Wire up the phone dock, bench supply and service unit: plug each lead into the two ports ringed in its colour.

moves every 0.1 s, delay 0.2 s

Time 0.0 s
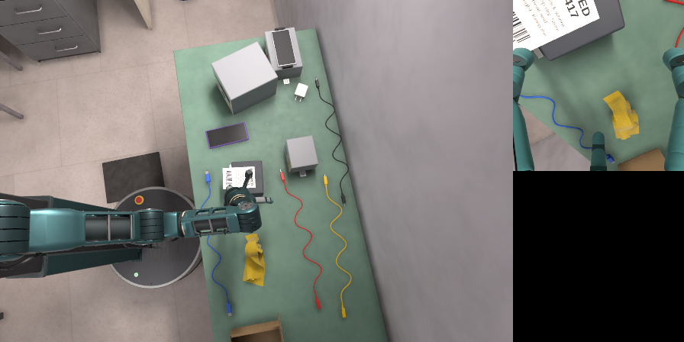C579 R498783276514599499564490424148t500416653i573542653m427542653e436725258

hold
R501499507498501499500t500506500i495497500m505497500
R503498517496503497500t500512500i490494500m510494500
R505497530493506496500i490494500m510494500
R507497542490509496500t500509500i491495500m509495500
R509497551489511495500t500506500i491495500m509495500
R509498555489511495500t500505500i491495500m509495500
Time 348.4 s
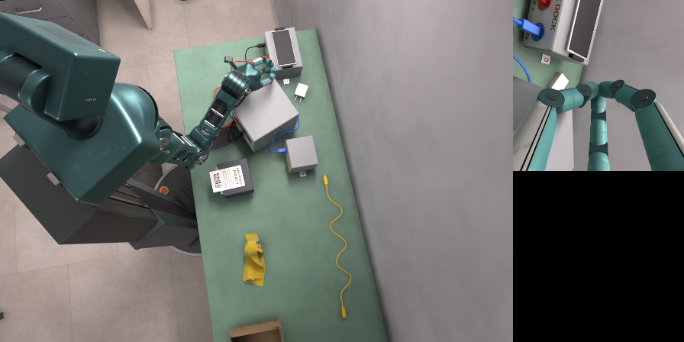C579 R521765391567548556566426486000t500492653i507504653m493504653e455761318

R504497488510510512500
R503497488509511513500
R503498488509511513500
R504498488509510513500m504497497
R504498489509510513500
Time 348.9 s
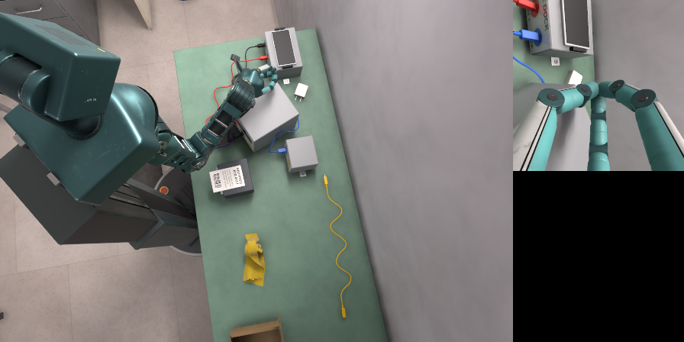C579 R522764384566554553575448460000t500492653i507504653m493504653e454761314

R503499490507510512500
R502500491506508510500
R502499494504504506500
hold
hold
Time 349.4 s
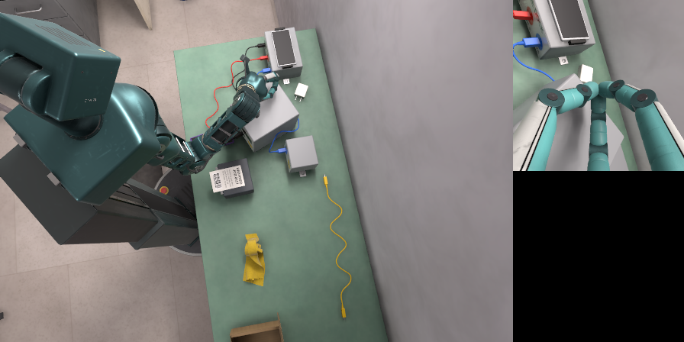C579 R524763379562560551576471441000t500492653i507504653m493504653e454761312

hold
R501500498501502503500
R501500496502504505500
hold
R500500499501501501500
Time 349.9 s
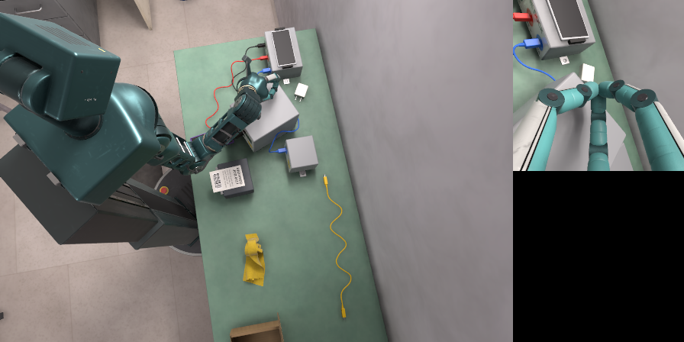C579 R524763378561561550575475439000t500492653i507504653m493504653e454761312

hold
hold
R501500498501502503500
R502499495503505506500
R503499492504507509500
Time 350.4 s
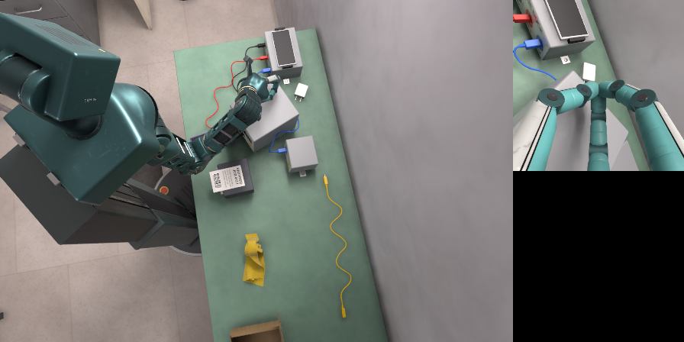C579 R524763377561562550575477437000t500492653i507504653m493504653e454761312

R503500490505507512500
R503500489506508514500
R503500489506509514500
R503500488505510515500
R503500488505510515500t500504498
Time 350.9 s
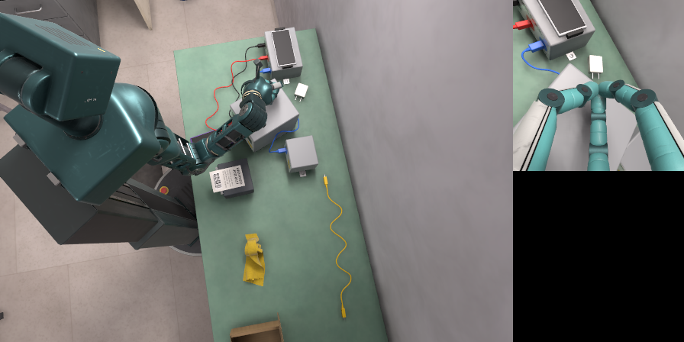C579 R525763372554569548568498427000t500492653i507504653m493504653e456761312

R503500488504509515500
R503500487504509516500
R503500486504509516500
R503500486504509516500
R502500486503508516500
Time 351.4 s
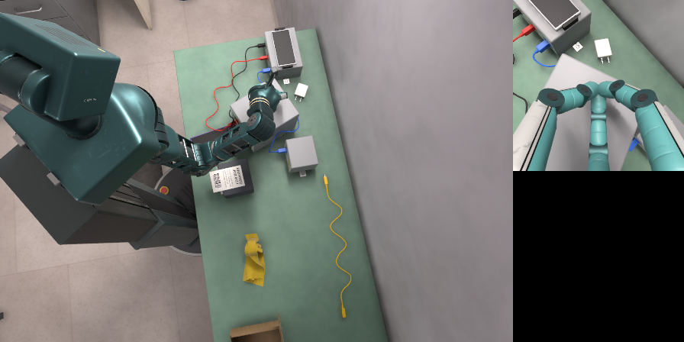C579 R526764366541578547551523417000t500492652i507504653m493504653e459761311

R502500486503508516500
R502501486503509516500
R502501485502509516500
R501501485502509516500
R500500485503509516500
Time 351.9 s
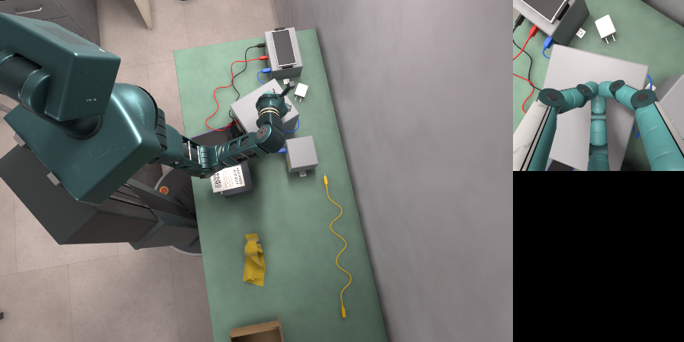C579 R527764358524585547527541413000t500492652i507504653m493504653e463760309

R500500485503509515500
R501501484503509515500
R500501484503510515500
R500502484504510515500
R500502486505510514500
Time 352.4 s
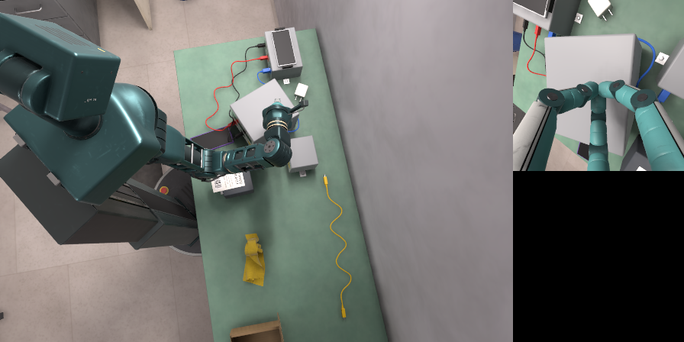C579 R526764349507586550499550414000t500492652i507504653m493504653e466759307

R500502486505511514500
R499503486505512514500
R499504487505512513500
R500504488506512512500
R500504488506512511500
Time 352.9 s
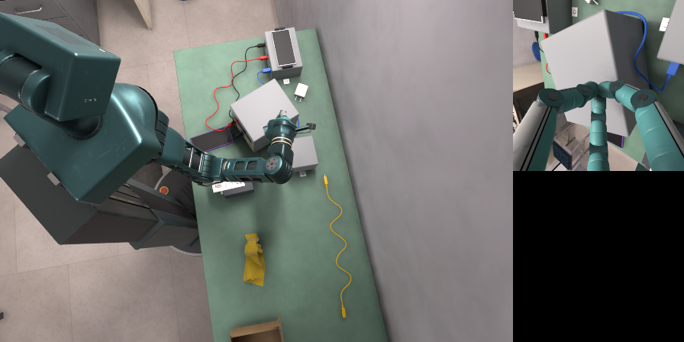C579 R525765342495581559468554422000t500492652i507504653m493504653e465759304

R500504489506511509500
R500504491505510507500
R500504493504508506500
R501504495504507505500
R501502497502504503500
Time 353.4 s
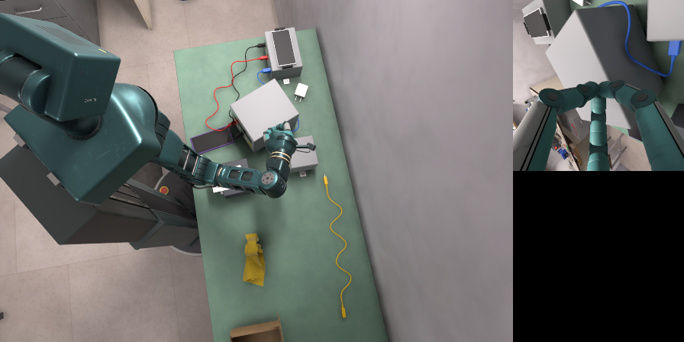C579 R525767336495573568444555438000t500492652i507504653m493504653e460760303

hold
hold
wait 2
R499500501
B500500499
R500500500 B500500498
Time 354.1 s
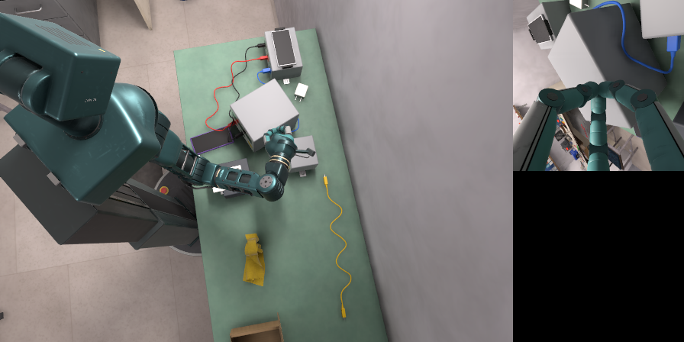C579 R526768335496571570439554442000t500492652i507504653m493504653e459761303

R500500500 B500500497
R500500501 B500500496
R500500502 B499500495
R500500502500499500500 B499500495
R499500503 B499500495
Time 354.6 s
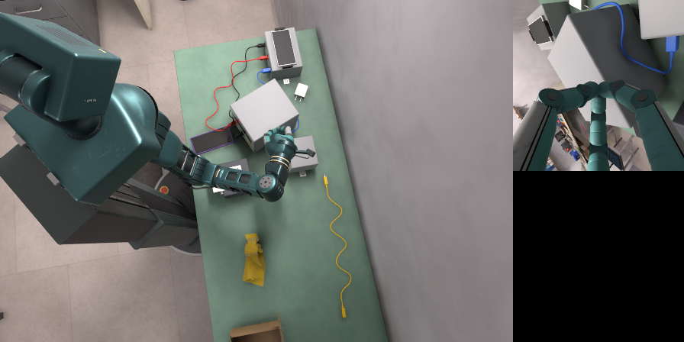C579 R526768335496571571439554442000t500492652i507504653m493504653e459761303

R499500504500499500500 B500500495
R499500504500499500500 B500500494
R499500504 B500500493
R499500504500499500500 B499500492
R498500505500498500500 B499500492
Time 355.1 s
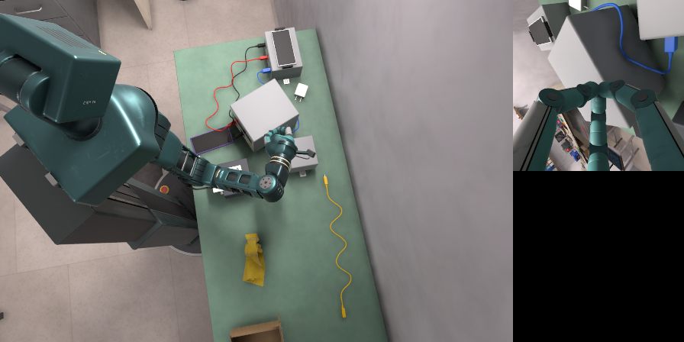C579 R526768335496571570439554442000t500492652i507504653m493504653e459761302

R498500505 B499500491
R498500506500499500500 B499500491
R498500506500498500500 B499500490
R498500507 B499500490
R498500507500498500500 B499500489
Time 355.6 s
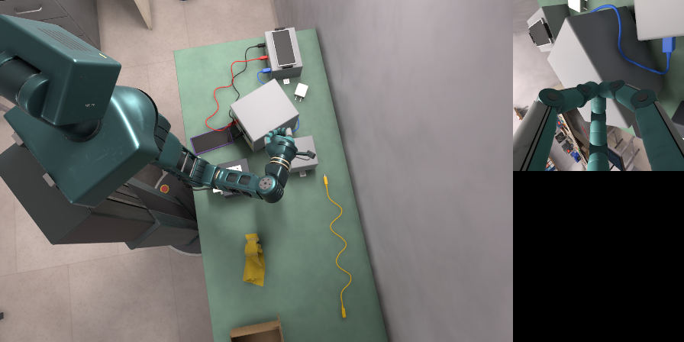C579 R526768334497571570438554443000t500492652i507504653m493504653e458761302

R498500507500498500500 B499500489
R498499507501498500500 B499500488
R497499508501498500500 B499500487
R497500509500498500500 B499500486
R498500509500497500500 B499500486
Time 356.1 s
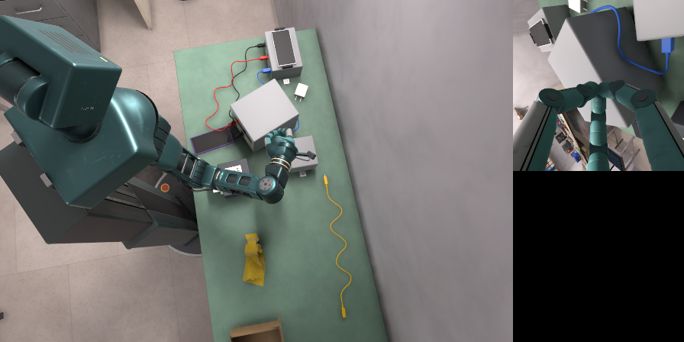C579 R526768334497570571438554443000t500492652i507504653m493504653e458761301

R498500510500497500500 B498500486
R497500510500497500500 B498500485
R496500510500497500500 B499500485
R497500510500497500500 B499500484
R497500511500497500500 B498500484
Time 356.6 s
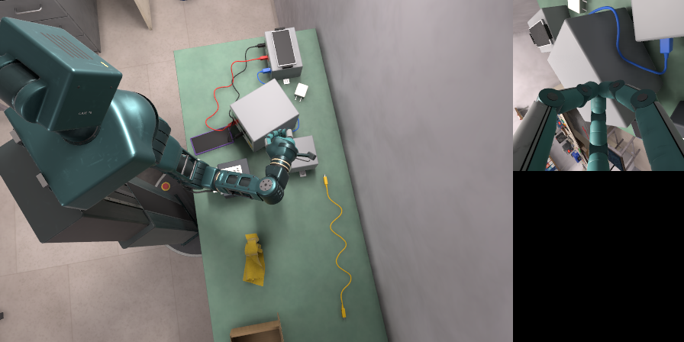C579 R527768333497571571438554443000t500492652i507504653m493504653e458761300

R497500511500497500500 B498500483
R496500511500497500500 B499500483
R496500512500497500500 B499500482
R497500513500497500500 B498500482
R497500513500497500500 B498500481
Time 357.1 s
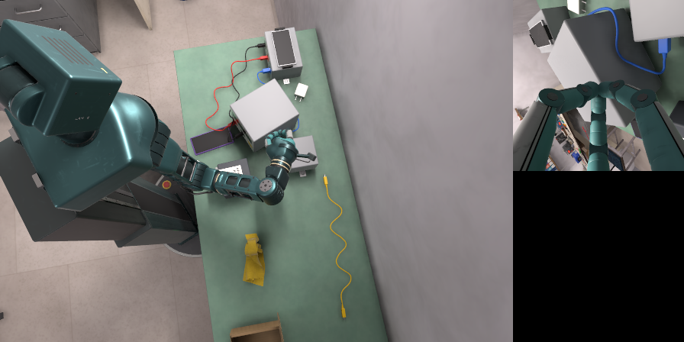C579 R527768332498571571438554444000t500492652i507504653m493504653e458761298

R496500512500497500500 B498500481
R496500513500496500500 B498500481
R496499514501496500500 B498500480
R496499514501496500500 B498500479
R496500514500496500500 B498500479
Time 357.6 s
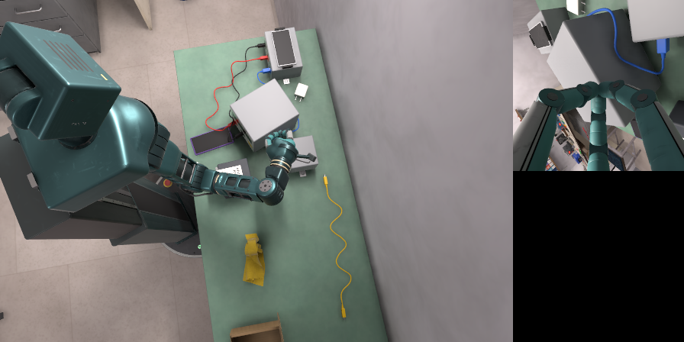C579 R527768332498571570437554444000t500492652i507504653m493504653e458761297

R496500514500496500500 B498500480
R496500515500496500500 B498500479
R496500515500496500500 B498500478
R496500515500496500500 B498500478
R495500515500496500500 B498500477
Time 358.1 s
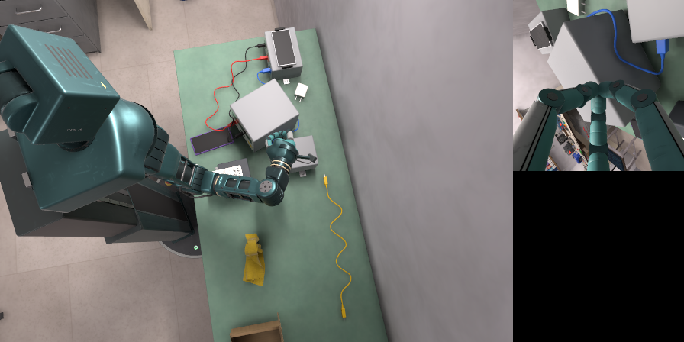C579 R527768332498571571437554444000t500492652i507504653m493504653e457761295

R495500516500496500500 B498500477
R495500516500496500500 B498500477
R495500516500495500500 B498500477
R495500516500495500500 B498500476
R496500516501496500500 B498500476
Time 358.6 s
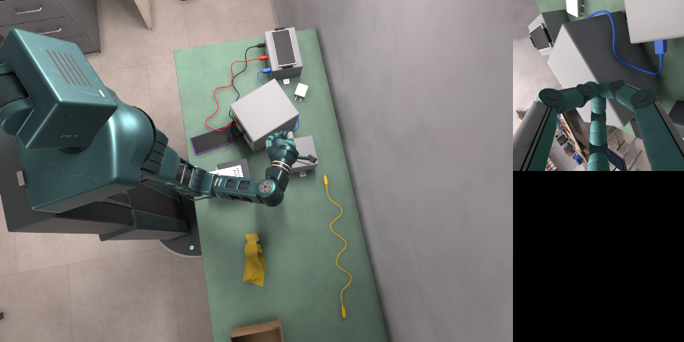C579 R527768331499571570437554444000t500492652i507504653m493504653e457761294

R496500517501496500500 B498500476
R495500518500495500500 B498500476
R495499517500495500500 B498500476
R495499517500495500500 B497500475
R495500517500495500500 B497500475
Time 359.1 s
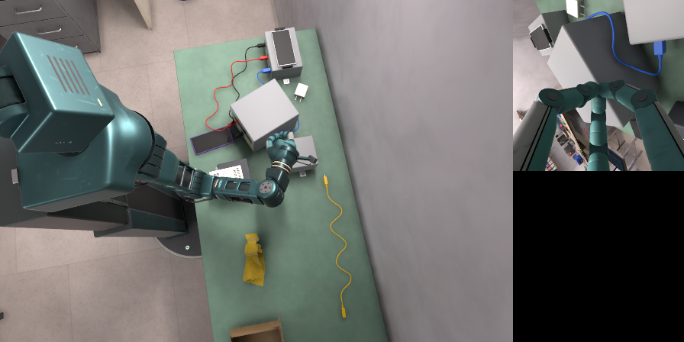C579 R528768331499571571437554445000t500492652i507504653m493504653e457761292

R494500517500495500500 B498500475
R494500518500496500500 B498500475
R496500518500496500500 B498500474
R496500518501495500500 B497500474
R495500518501495500500 B497500475
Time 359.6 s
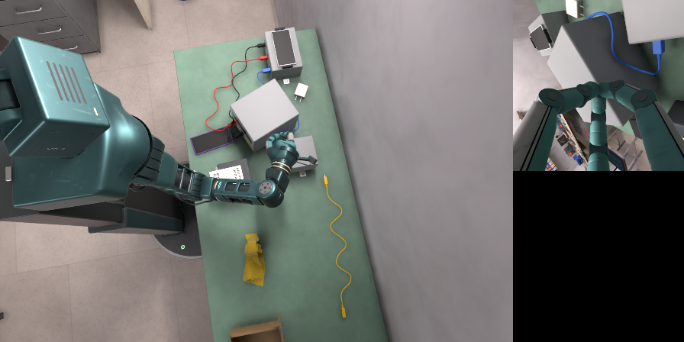C579 R528768330499571570436554445000t500492652i507504653m493504653e457761290

R494500518500495500500 B498500475
R494500518500495500500 B498500474
R495500518500495500500 B498500474
R495500518500495500500 B497500474
R495499519500495500500 B498500474
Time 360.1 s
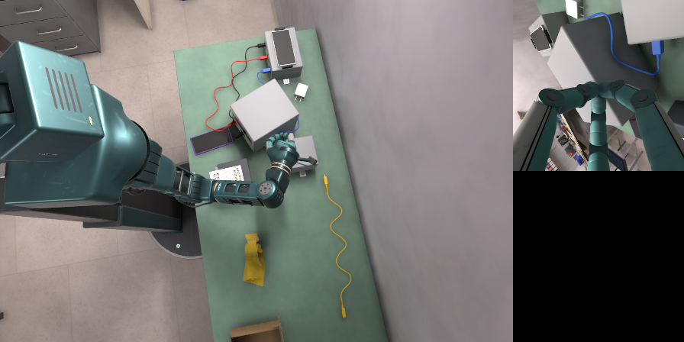C579 R528768330499571571436554445000t500492652i507504653m493504653e456761288

R495499519500495500500 B498500474
R495500518500495499500 B498500474
R495501518500495500500 B497500474
R494500519501495500500 B497500474
R495499519501495500500 B497500474
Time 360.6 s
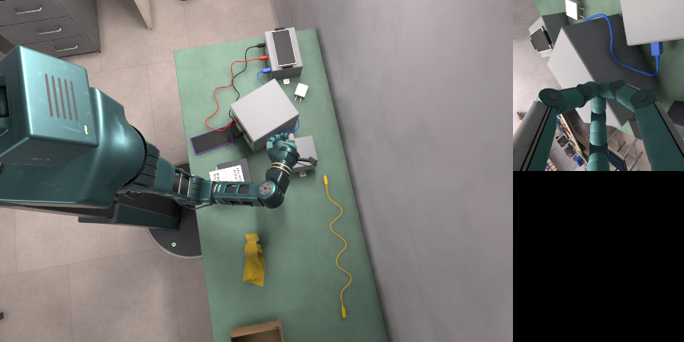C579 R528768330500571570436554445000t500492652i507504653m493504653e456760287

R495500518500495500500 B498500474
R495500518500495500500 B498500474
R495500519500495500500 B498500474
R495500519500495500500 B497500475
R494500518500495500500 B497500475
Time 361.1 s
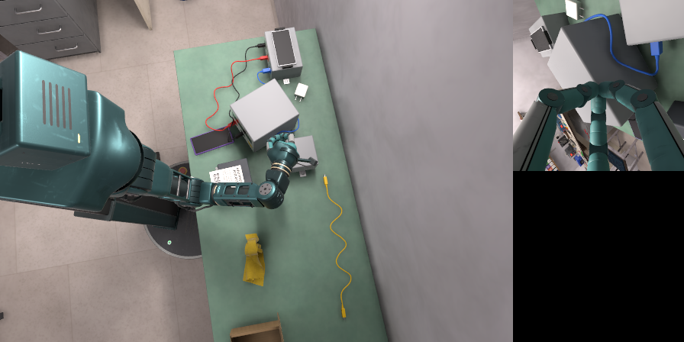C579 R528768330500571571436554446000t500492652i507504653m493504653e456760285

R494500518500495500500 B498500475
R495499518500495500500 B498500475
R496500518501495500500 B498500475
R496500518501495500500 B498500475
R495499518500495500500 B498500475
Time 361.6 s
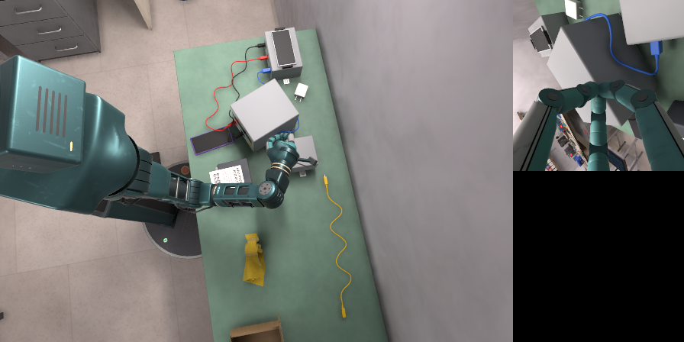C579 R528768330500571570436554445000t500492652i507504653m493504653e456760284

R494499517500495500500 B497500475
R494500517500495500500 B497500476
R495500518500495500500 B498500476
R495500518500495500500 B498500476
R496500517500495500500 B498500477
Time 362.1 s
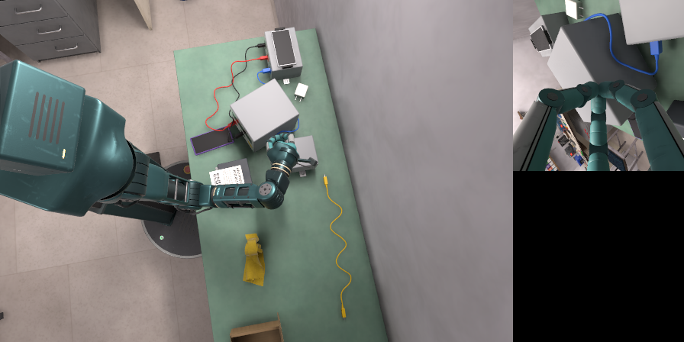C579 R528768330499571571436554445000t500492652i507504653m493504653e455760282

R496500517500496500500 B498500477
R495500517500496500500 B498500477
R495500516500495500500 B498500477
R495500516501495500500 B498500478
R495500516501496500500 B498500478
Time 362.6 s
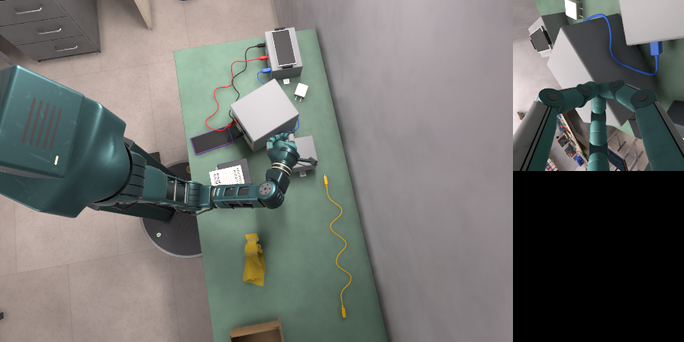C579 R528768330499571570436554445000t500492652i507504653m493504653e455759282

R496500516500496500500 B498500479
R496500516500496500500 B498500479
R495500516500496500500 B498500479
R495500515500496500500 B498500479
R496499515500496500500 B498500480
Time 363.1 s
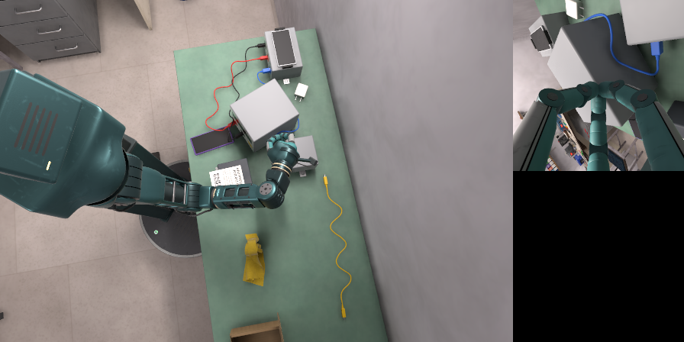C579 R528768330499571571436554445000t500492652i507504653m493504653e455759281

R496499514500496500500 B498500480
R496500514500496500500 B498500481
R496500514500496500500 B498500481
R496500514500496500500 B498500482
R496500514500496500500 B498500482
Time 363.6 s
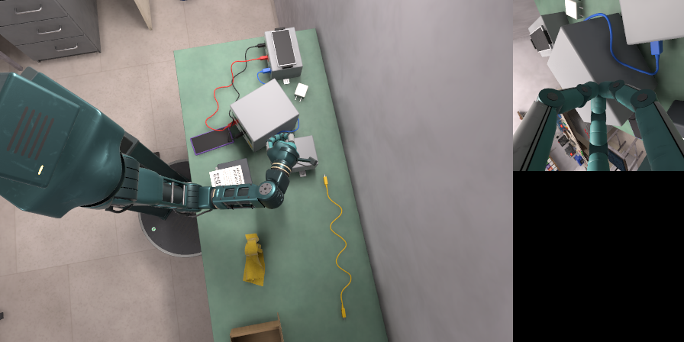C579 R528768330499571571436554445000t500492652i507504653m493504653e455758280

R496500513501496500500 B499500482
R496500513501496500500 B499500483
R497500513500497500500 B499500484
R497500513500497499500 B498500484
R496499512500497499500 B498500484
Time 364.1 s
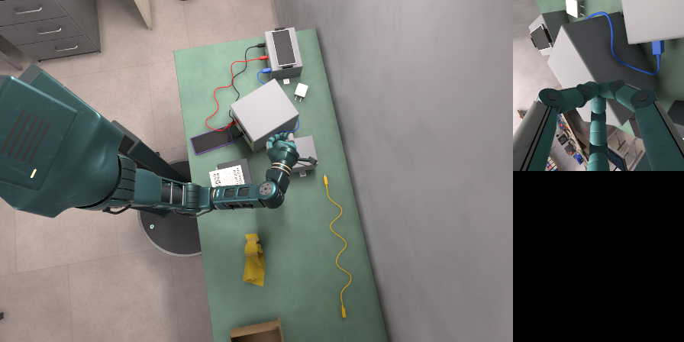C579 R528768330499570571436554445000t500492652i507504653m493504653e455758280

R496499511500497500500 B498500485
R497500511500497500500 B499500486
R497500511500497500500 B499500486
R497500510500497500500 B499500486
R497500510500497500500 B499500487
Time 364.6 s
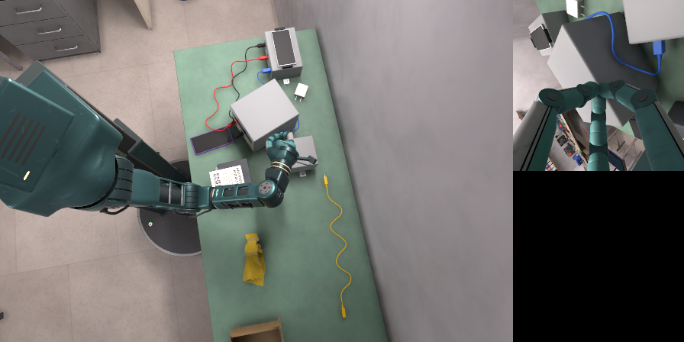C579 R528768331499571571437554445000t500492652i507504653m493504653e454758280

R497500510500497500500 B499500488
R497500510500497500500 B499500488
R497500509 B499500489
R498500508500498500500 B499500489
R498500508500498500500 B499500490
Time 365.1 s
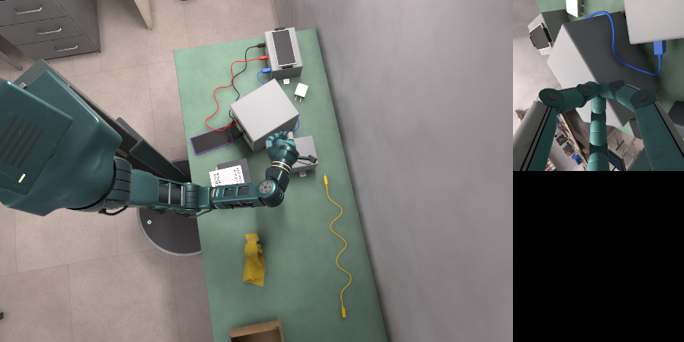C579 R528768331499571570437554444000t500492652i507504653m493504653e455757280

R498500508501498500500 B499500490
R498500507501498500500 B499500491
R498499507500498500500 B499500492
R498500507500498500500 B499500493
R498500506500498500500 B499500493
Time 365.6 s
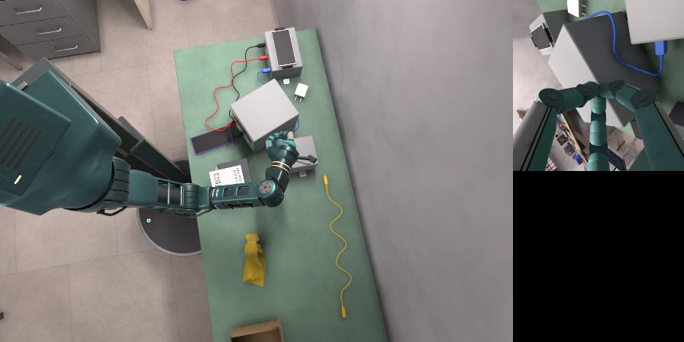C579 R528768331499570571437555445000t500492652i507504653m493504653e454757280

R498500505500498500500 B500500493
R498500505 B500500494
R499500504500499500500 B499500495
R499500504500499500500 B499500495
R498499505500499500500 B500500496
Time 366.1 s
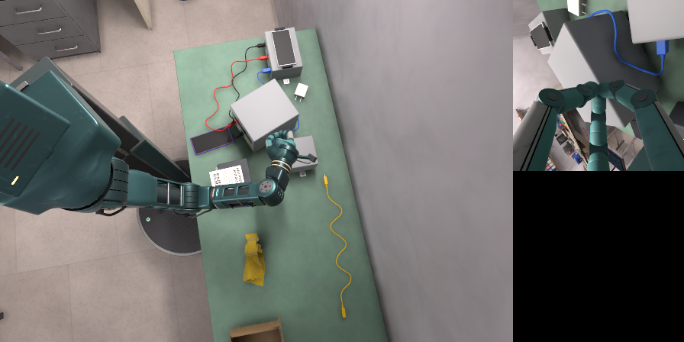C579 R527768332498571571437554444000t500492652i507504653m493504653e454757280

R498500504500499500500 B500500497
R499500502500499500500 B500500497
R500500502
R499500502 B500500498
R499500502500499500500
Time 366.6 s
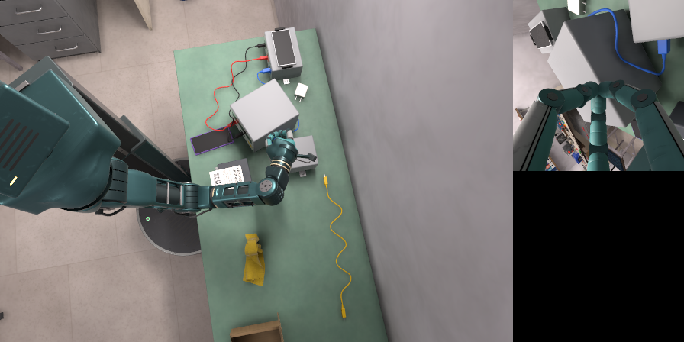C579 R527768332498571571438554444000t500492652i507504653m493504653e454757280

R499500502
R499500502
R500500501
hold
hold
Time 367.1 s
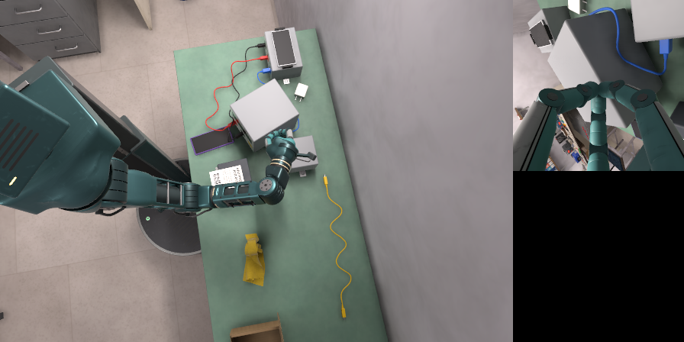C579 R527768333497571571438554443000t500492652i507504653m493504653e454757280

R500508504500498500500
R501517507500497500500
R501523509500497500500
R500524508500497500500
R500523506
R499521504500499500500
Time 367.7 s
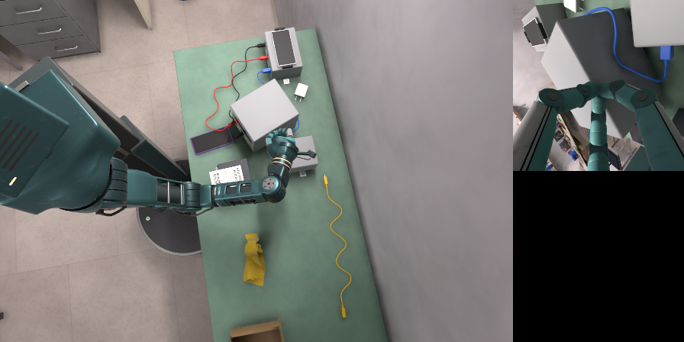C579 R527774336495571571440554441000t500492652i507504653m493504653e455756281

R499520502m505497497
R499520501
R499518501
R499516502
R499516502
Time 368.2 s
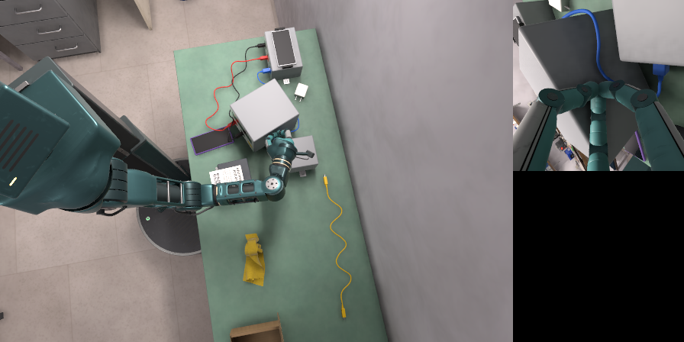C579 R527785337493570571441554440000t500492652i507504653m494504653e455756281

R498515501
R498514501t500505498m505497498
R499512501t500519489i477487483m523487483
R499507501t500533476i462478462m538478461
R500502501t500540465i456475446m544474444
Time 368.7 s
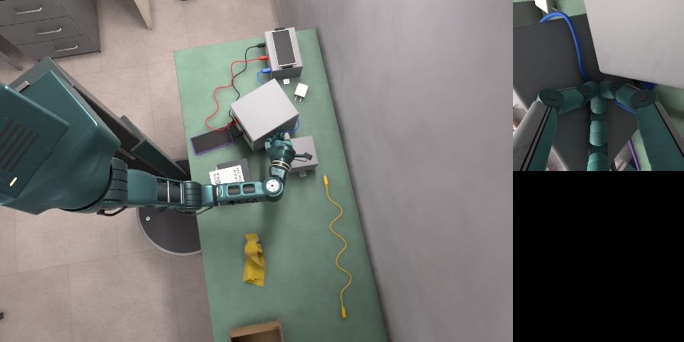C579 R527793338493570571441554440000t500492652i507504653m494504653e455757281

hold
Rm544475445
Rt500538466
R499501503t500539466m545474445
R498502507
R496502509
R496503512
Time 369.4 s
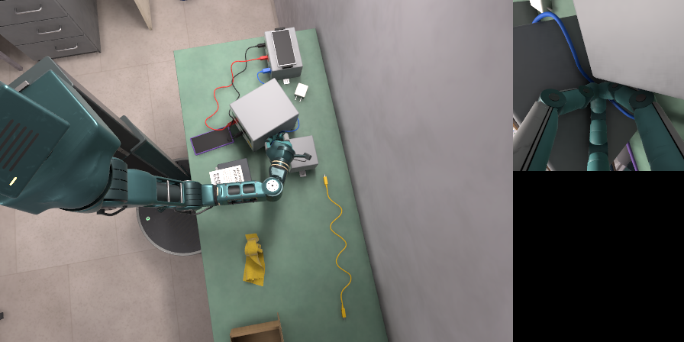C579 R527795338493571571441554440000t500494652i505503652m495503652e455756281

R495503515
R494503518
R494504521
R493504524i457475447
R492504527499500501500
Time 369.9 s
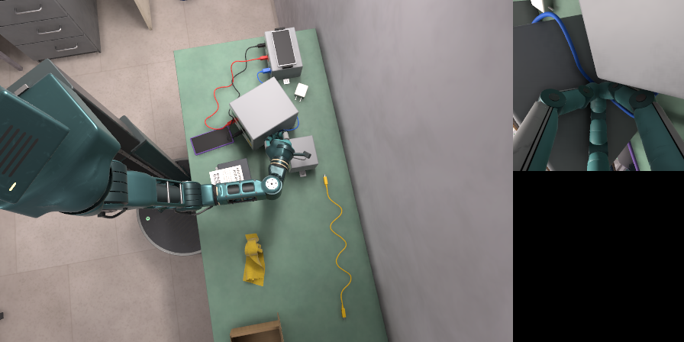C579 R526795340494571571441555440000t500494652i505503652m495503652e454757282

R492504530
R490504531t500539466m544475445
R489504531
R488504529
R488504527
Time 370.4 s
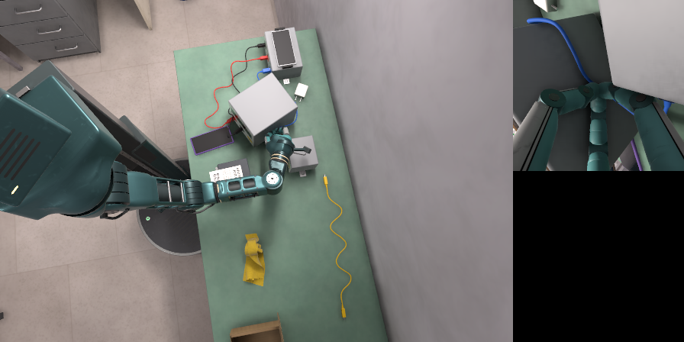C579 R526795344493571570442554439000t500494652i505503652m496502652e455756284

R490504524
hold
hold
hold
hold
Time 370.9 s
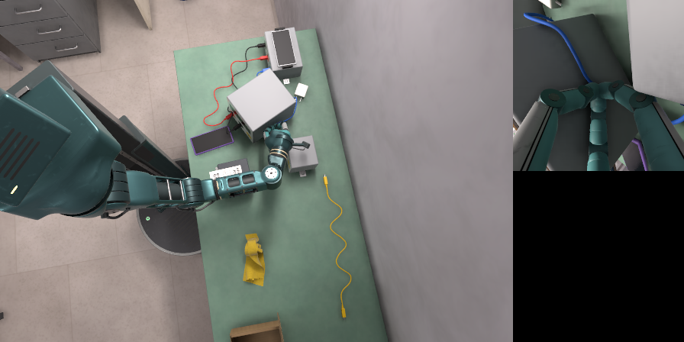C579 R525795348492571570442554439000t500494652i505503652m496502652e455756285

hold
hold
R495503509
R497501504
R499500499
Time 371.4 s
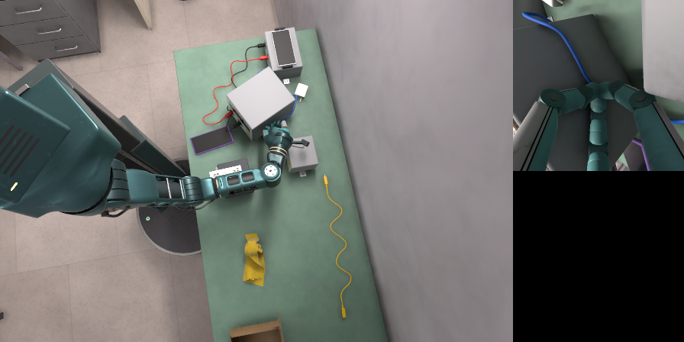C579 R525795350492571570442554439000t500494652i505503652m496503652e455756285

R500497495500500499500
R501492492
R502488492500500500500
R501485495
R500483498499499501500
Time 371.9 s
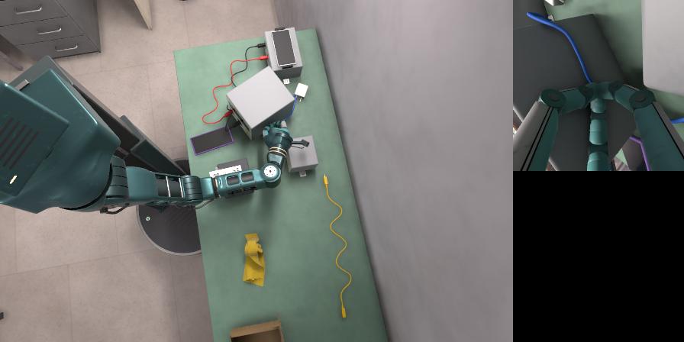C579 R525794349492571570442554439000t500494652i505503652m495503652e454756285

R503487503497498501500
R508492507495496502500
R510496509495495502500
R511499509495495502500
R510500509494495502500
